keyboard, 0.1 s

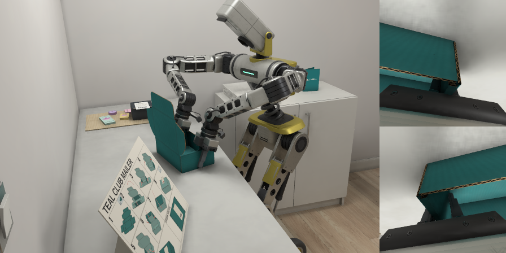R -108 698 1589, -35 92 -17, 49 3 -87, 28. L 4 714 1393, -33 92 -19, 49 0 -87, 9. Base. Camera 1534, -2 37 93, 100 5 0

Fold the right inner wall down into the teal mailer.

R> a1 f1 x28 L> x9
